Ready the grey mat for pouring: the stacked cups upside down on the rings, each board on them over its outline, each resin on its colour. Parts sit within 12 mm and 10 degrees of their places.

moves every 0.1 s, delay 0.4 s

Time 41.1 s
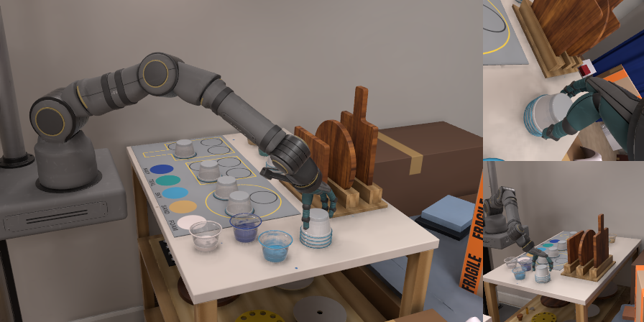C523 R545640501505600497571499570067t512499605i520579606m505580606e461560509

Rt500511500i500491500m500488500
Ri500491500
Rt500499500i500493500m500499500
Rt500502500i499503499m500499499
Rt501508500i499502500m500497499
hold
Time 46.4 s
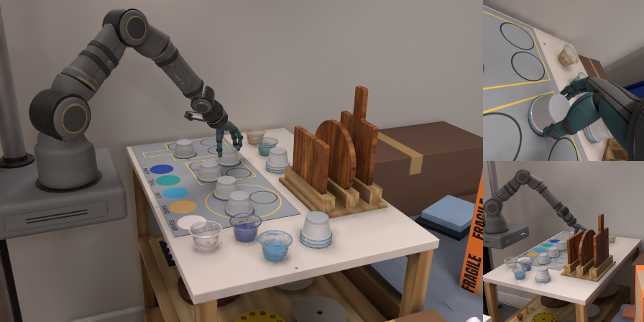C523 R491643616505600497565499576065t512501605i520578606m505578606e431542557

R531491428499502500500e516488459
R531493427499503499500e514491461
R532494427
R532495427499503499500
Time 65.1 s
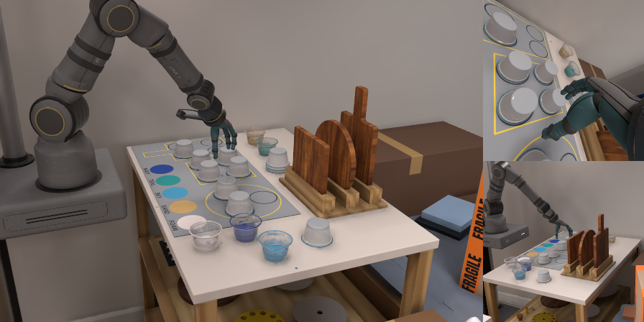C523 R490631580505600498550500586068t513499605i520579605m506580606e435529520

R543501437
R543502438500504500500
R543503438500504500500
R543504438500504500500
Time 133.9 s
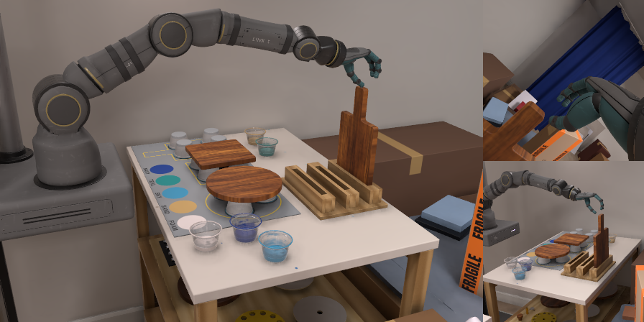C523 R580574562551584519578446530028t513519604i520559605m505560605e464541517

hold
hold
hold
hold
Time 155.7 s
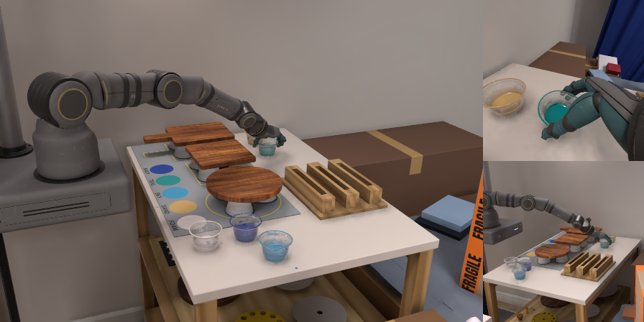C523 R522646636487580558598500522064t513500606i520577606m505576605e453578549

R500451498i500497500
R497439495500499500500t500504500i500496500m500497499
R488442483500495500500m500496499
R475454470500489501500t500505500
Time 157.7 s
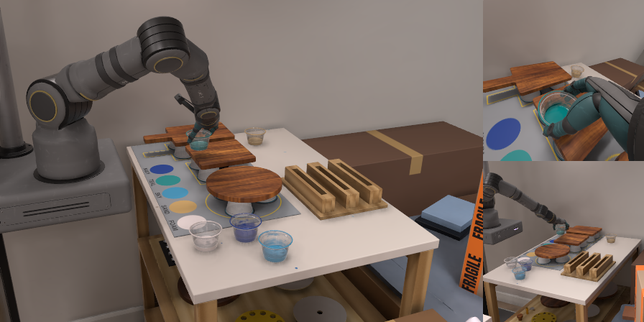C523 R470623591452581535558500581058t512503605i520574605m505574605e464542491

R488547495
R495538498500498500500
R498524499
hold
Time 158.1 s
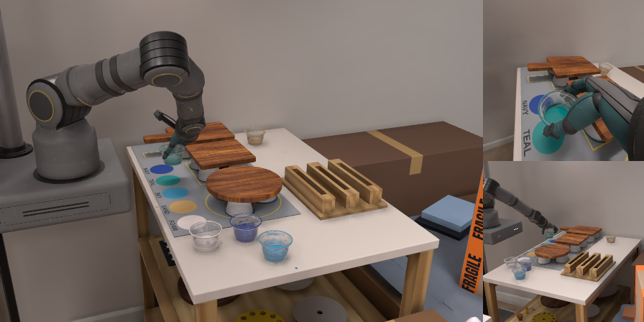C523 R452631582445581522537500593058t512503605i520574605m505574605e466547485

hold
hold
hold
Rt500504500i500497500m500497500
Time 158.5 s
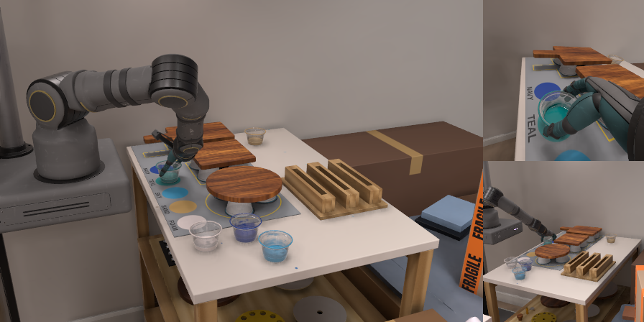C523 R449645581444580520533500595058t512503605i520574605m505574605e469558486

R501499500t500501500i500499500m500499500
R501498500t500499500i500501500m500501500
Rt500499500i500502500m500502500
R500497499t500498500i500503500m500502500
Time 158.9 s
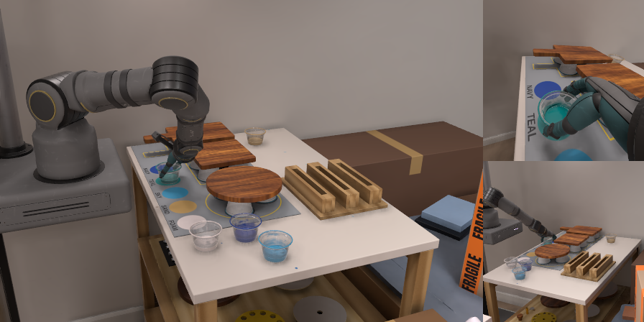C523 R449645581444581520533500595058t513503605i520574605m505574605e470559486

R500497499t500498500i500503500m500503500
R500497499t500494500i500507500m500507500
R501495500t500490499i500508500m500513500
R501487500i500508500m500512500
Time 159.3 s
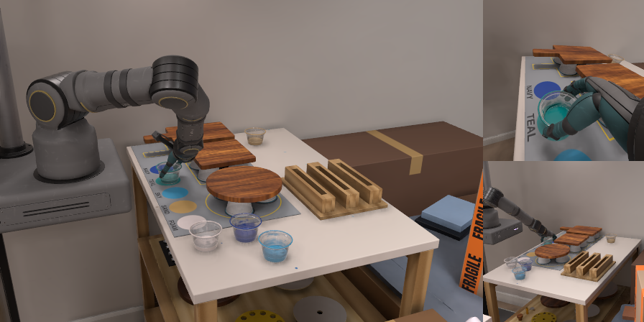C523 R449645581444581519533500595062t512501605i520576605m505575605e469558486

R503477497
R511467487500500499500i500504499
R522462474499499498500t500499500e479464477
R534466461499499496500
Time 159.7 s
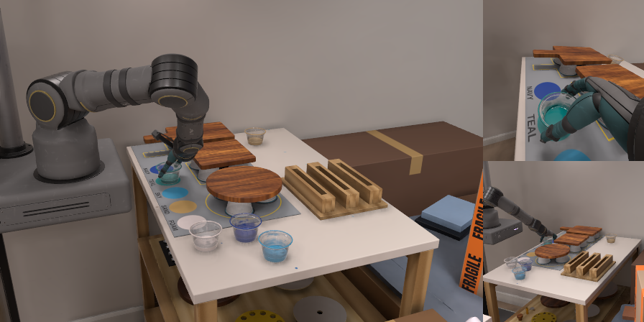C523 R449644580444581519533500595078t512493604i520584605m505585605e469558486

R541473452498499496500
R545480446498499495500
R547485443498499495500
R547489441498499494500
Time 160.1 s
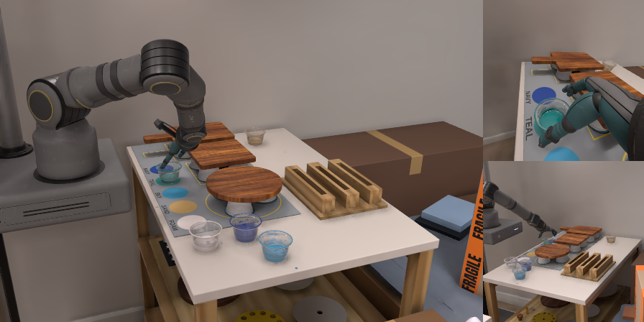C523 R453634576445581519532500595081t512490603i520588605m505590605e466550482

R547493440498499495500
R546496439498498494500
R545499438498498494500
R544502437498499494500
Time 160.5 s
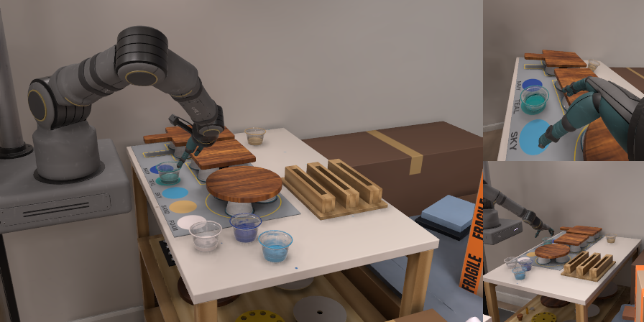C523 R467628560450585517532500595081t512490603i520588605m505590605e458543472

R543505437497499495500
R542508436497499495500
R540511436497499495500
R538514436498499494500
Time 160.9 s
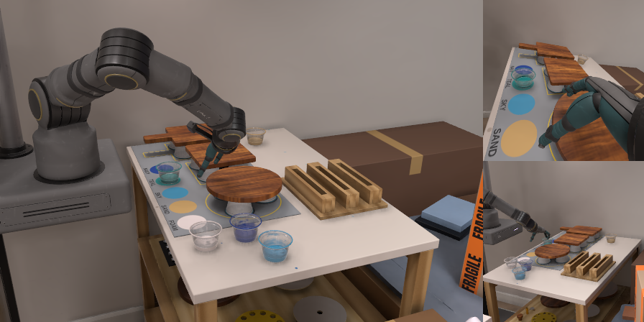C523 R481627542455588515530499595081t512490603i520588605m505590605e452543464

R537516438498499494500
R532516444498499495500
R526514454498499496500
R517510469
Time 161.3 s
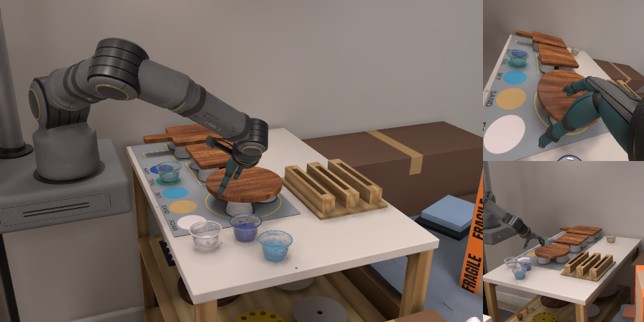C523 R493629524459590513529500596081t512490603i520588605m505590605e450546459

R510505483
hold
hold
hold
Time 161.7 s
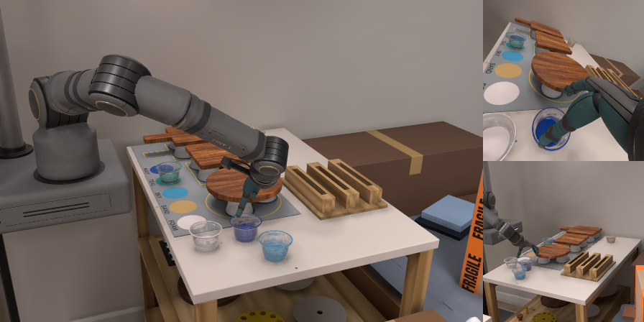C523 R505634505465593511528499596081t512490603i520588605m505590605e451553457

hold
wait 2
R500500501
hold
hold
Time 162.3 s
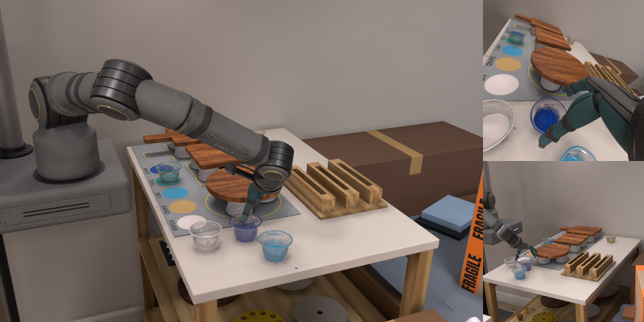C523 R506635502465593510528500596081t512490603i520588605m505590605e451555457

R497509504
R495519506
R494528506
R496530504
R498524502
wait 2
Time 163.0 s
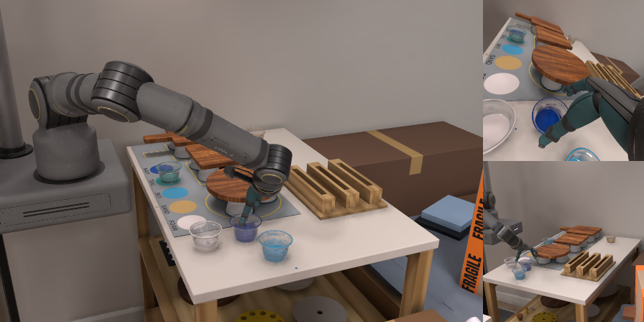C523 R505638503465593510528500596081t512490603i520588605m505590605e452555457

hold
hold
hold
Rt500507501i500494500m500494500
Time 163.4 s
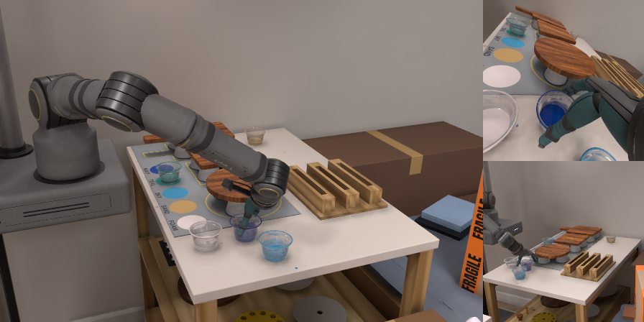C523 R505645504465593510528500596081t512490603i520588605m505590605e453560457

Rt500512501i500489500m500489500
Rt500504501i500488500m500488500
Rt501498500i500495500m500488500
Rt501499501i500499501m500501500
Rt500505502i500499501m500502500
Rt500510502i500494500m500499500
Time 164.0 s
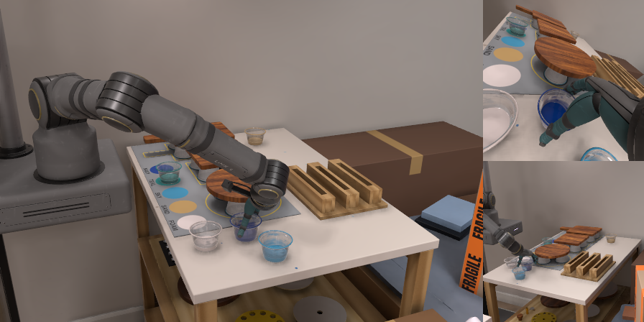C523 R505645504465593510528500596077t512494604i520582605m505585605e453560457

hold
R500492500t500506501
R500479500t500505501m500498500
R499463502t500505500i499495500m500498500e490479497
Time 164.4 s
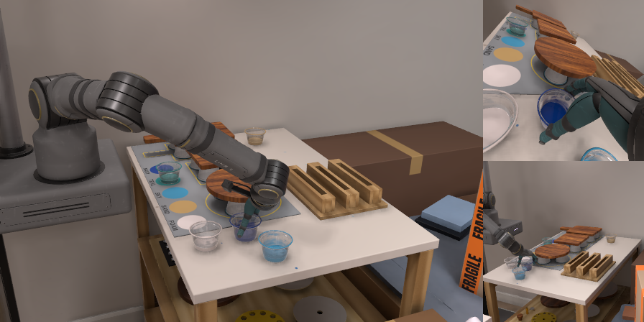C523 R505646504465593510528500596072t513493604i520579605m505577605e453560457

R497448506
R491448517i499495500
R482458534t501505500i500494500m500498499
R473472549
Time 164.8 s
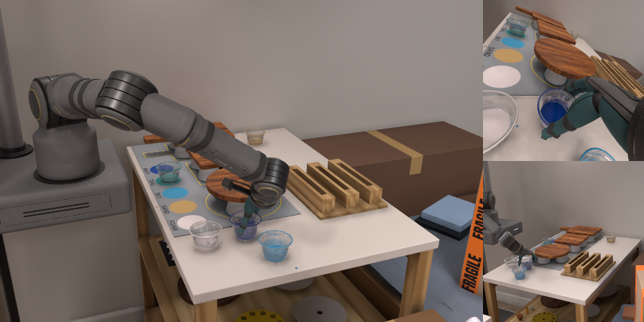C523 R505644504465593510528500596064t512499606i520576605m505575605e453559457

R467483560t501506500i500493500m500497499
R464490564
R462494566
R461496566
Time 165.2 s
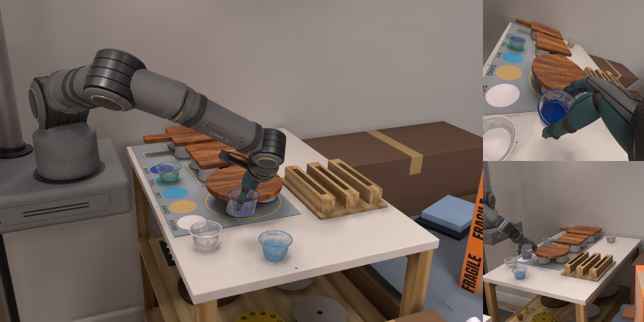C523 R502629508466593510528500596061t513501605i520575605m505574605e449549457

R460497566
R460497565
R459498565
R459499564
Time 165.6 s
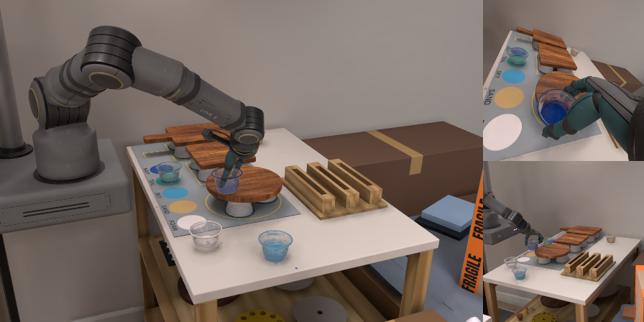C523 R492625527465593510528500596059t513501605i520573605m505572604e448541460

R458500564
R457500563
R457501563
R456502562
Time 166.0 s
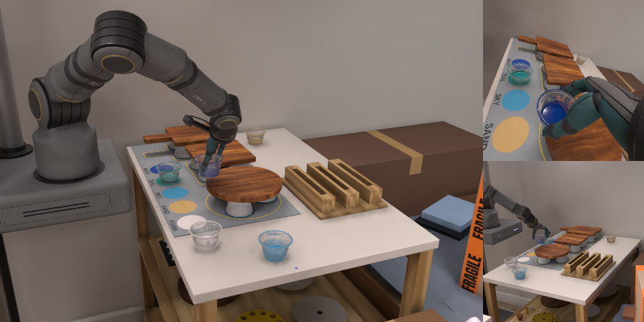C523 R480624547465593510528500596059t513501605i520573605m505572604e450536468

R456503562
R455504561
R454505561
R456510558
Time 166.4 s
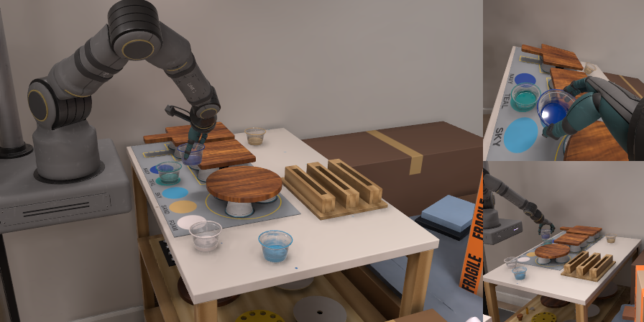C523 R466624567465593510528500596059t513501605i520573605m505572604e455532480

R459519553501499500500
R468531541
R479544526
R489547512
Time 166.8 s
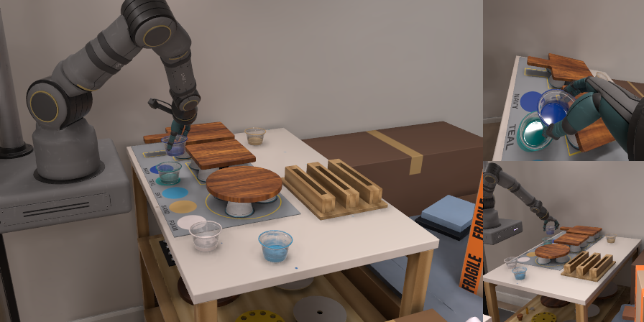C523 R453625586465593510528501596059t513501605i520573605m505572604e458530498

R496542504
R499529500500500499500
R500516499
R500507499
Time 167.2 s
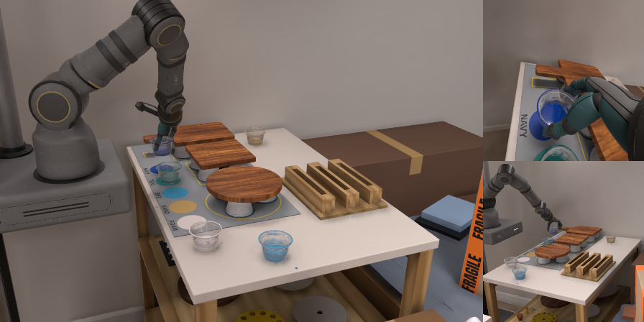C523 R442633600465593510527500596059t513501605i520573605m505572604e460534515

hold
hold
hold
hold
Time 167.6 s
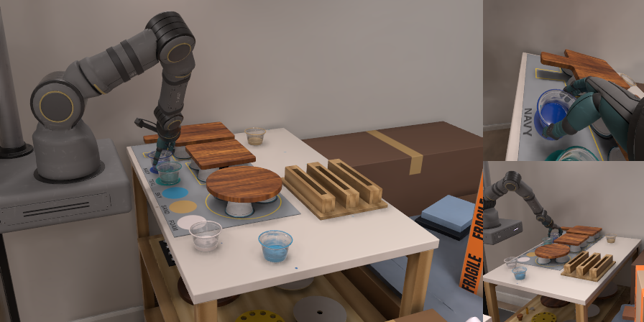C523 R440644601465593510527500596059t513501605i520573605m505572604e464543520

hold
hold
R501499499
hold
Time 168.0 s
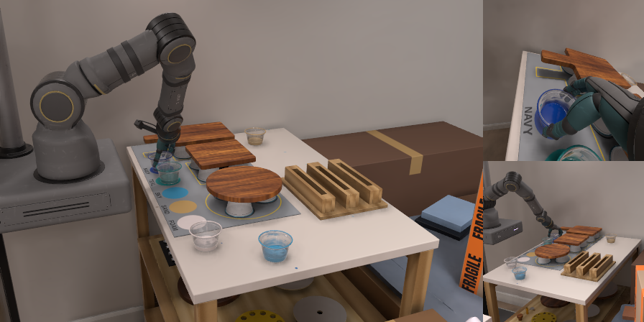C523 R440645601465593510527500596059t513501605i520573605m505572604e464543520

hold
hold
R500499499t500503500i500497500m500499500
R500498499t501500500i500499500m500499500
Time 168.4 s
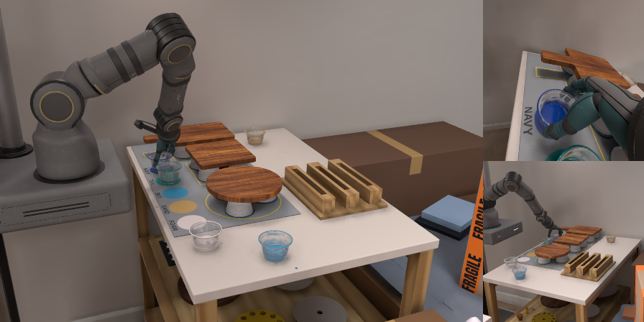C523 R440645601465593510527500596059t513501605i520573605m505572604e464543520

Rt500499500i500501500m500501500
R500497500t500498500i500502500m500502500
Rt500498500i500503500m500503500
R501497500t500498500i500503500m500504500
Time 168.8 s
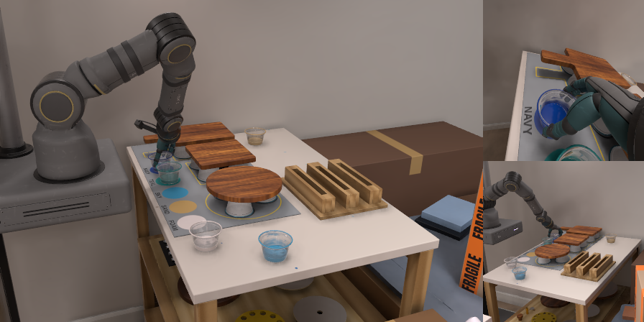C523 R441645601465593510527500596059t513501605i520573605m505572604e464543520

R501497499t500492499i500512500m500511500
R501495499t500492499i500513499m500515501
R501487499
R504476499
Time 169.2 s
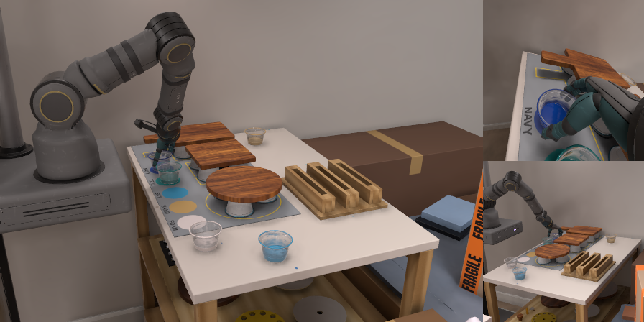C523 R440644601466593510527500596063t513498604i520575605m505574604e463543520

R518468498500502499500
R535467496499504498500
R554474494499505496500
R567482493498506495500
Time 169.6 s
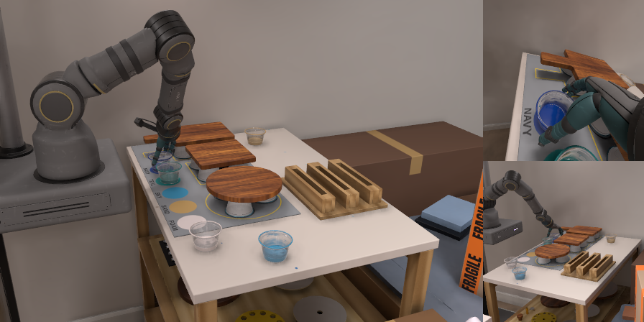C523 R441643601465593510527500596081t513491604i520587605m505586605e463541519

R574489492498507494500
R577494492498508494500
R578497491498508494500
R578498490498508495500
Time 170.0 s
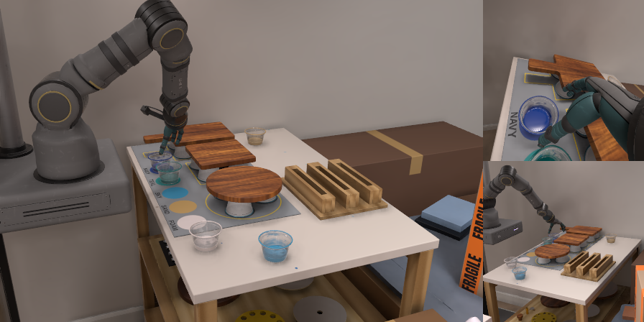C523 R447635600467594510529500596081t513490603i520589604m505590605e460534515

R578499489497508494500
R578500488497508494500
R577501488497507494500
R577503487497507494500
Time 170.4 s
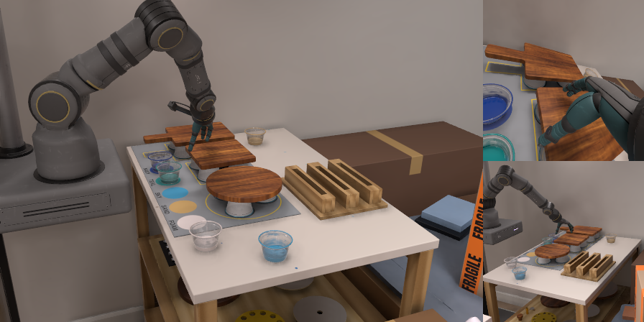C523 R469631599473596511536500593081t513490603i520589604m505590605e461535512

R577504487497507494500
R577505486497508494500
R577506486497508495500
R575507485497508495500
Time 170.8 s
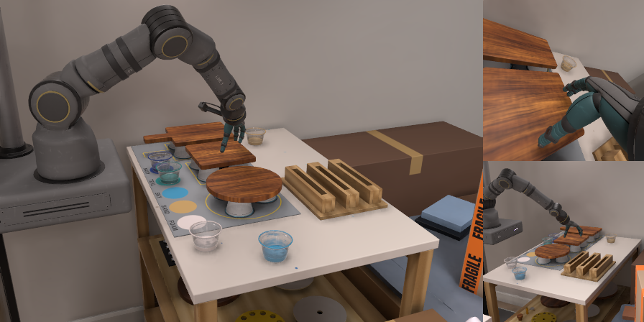C523 R493631596480597510544500590081t513490603i520589604m505590605e464540512

R567507486497507495500
R556505488498506495500
R537503492
R521501495
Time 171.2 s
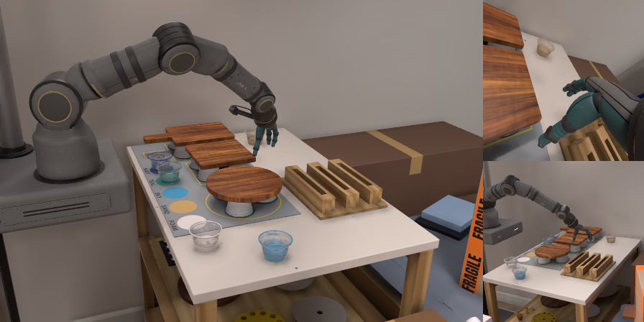C523 R520633592486599508551500586081t513490603i520589604m505590605e467549515

hold
hold
hold
hold
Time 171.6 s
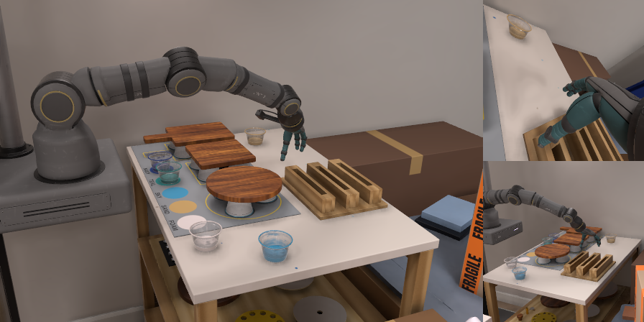C523 R539635588491599506557500582081t513490603i520589604m505590605e469562521

hold
B500506500
B500516500
B500528500
B500539500
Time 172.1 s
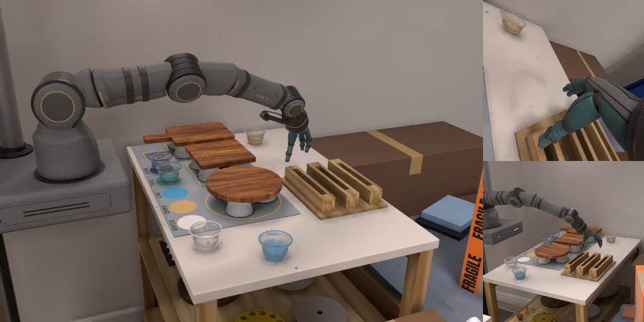C523 R541635588492599506557500582081t513490603i520589604m505590605e470564522

B500549499
B500557499
B500563500
B500567500
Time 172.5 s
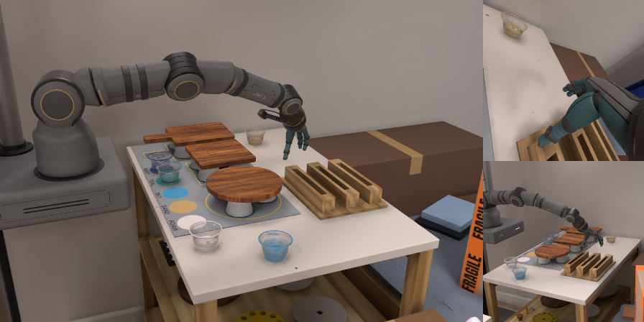C523 R539635593492599506557499582081t513490603i520589604m505590605e467564527

B501568499
B501567499
B500564500
B500559500
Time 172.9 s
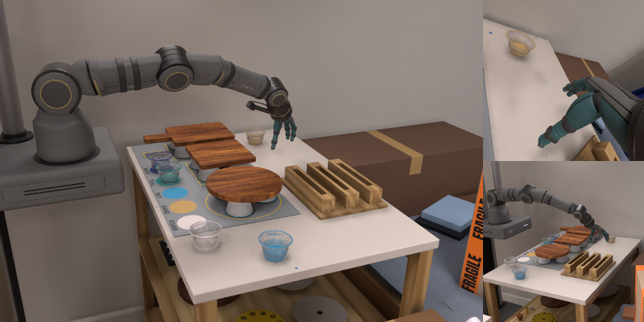C523 R532635611492599506558499582081t513490603i520589604m505590605e459564549

B500553499
B500544499
B500534500
B500522500
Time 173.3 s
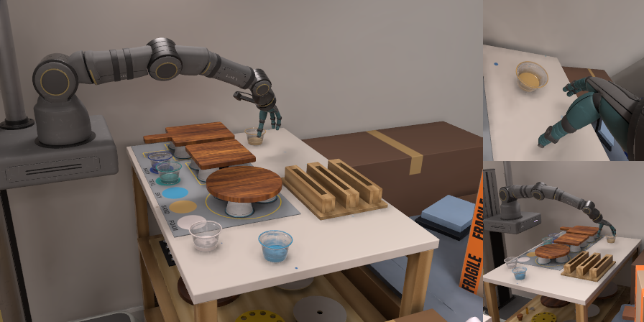C523 R521635641492600506558500582081t513490603i520589604m505590605e449564575

B500510500
hold
hold
R499509499 B500500500
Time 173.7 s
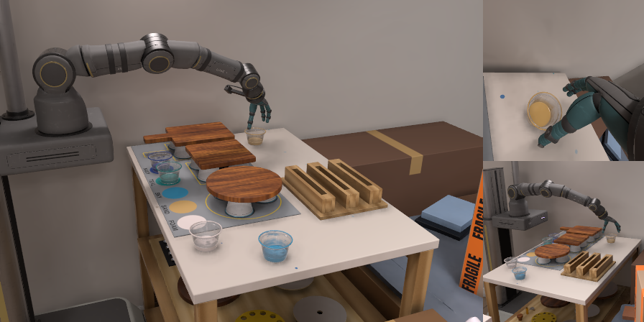C523 R514635659492600506558500582081t513490603i520589604m505590605e442564593

R498520500
R498528499
R499530498
R499523499
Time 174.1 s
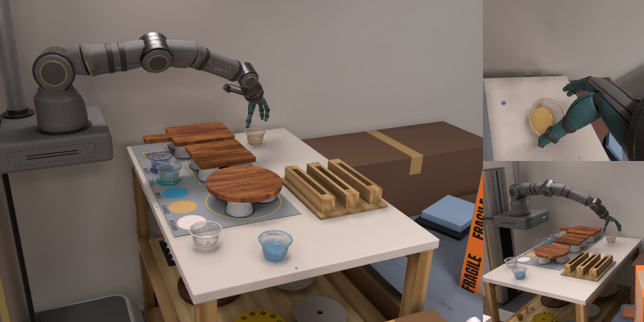C523 R513635661492599506558500582081t513490603i520589604m505590605e442564595

hold
hold
hold
hold
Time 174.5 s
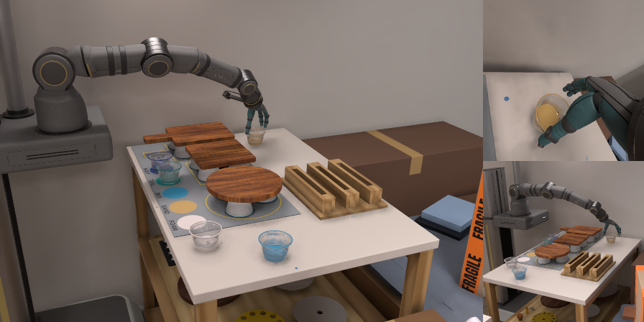C523 R513642661492599506558500582081t513490603i520589604m505590605e442569596

hold
Rt500505501i500490501m500494500
Rt500510501i500484501m500489500
Rt500513501i500485501m500489500
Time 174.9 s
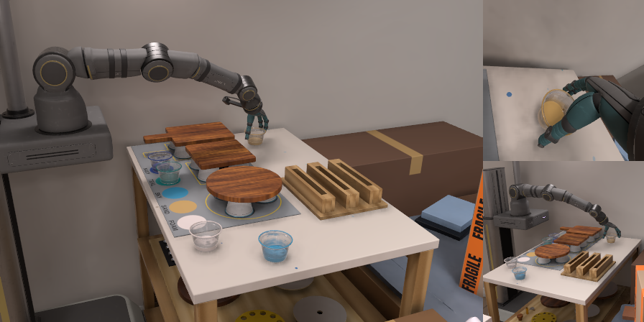C523 R513645661492599506558500582081t513490603i520589604m505590605e442571596

Rt499513500i500494500m500489500
Rt499505500i500499500m500497500
Ri499496501
Rt501504501i499493500m500499500
hold
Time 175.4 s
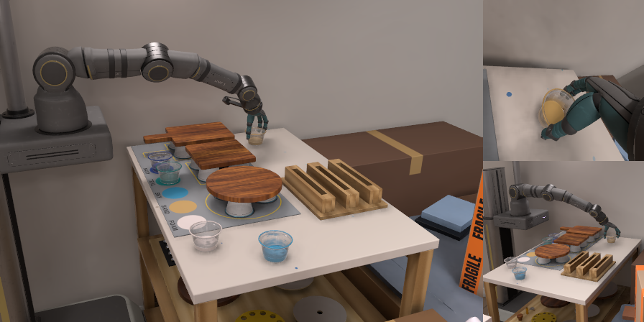C523 R513645661492600506558500582064t513500605i520575605m505579605e442571596

R500492499t501508501i500493500m500496500
R500479499t501508500
R500462497
R498447493i499493500
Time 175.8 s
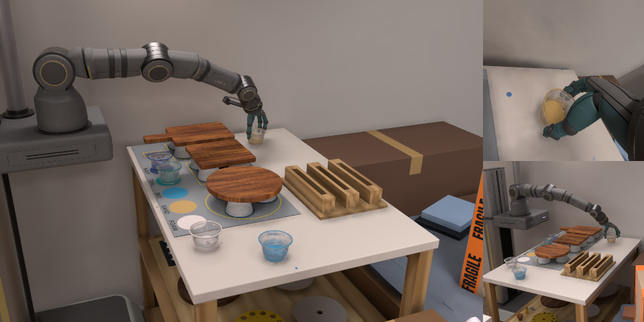C523 R513645661492600506558500582061t512502605i520574605m505577605e442571596

R493446481
R485456462
R478471446
R473482435
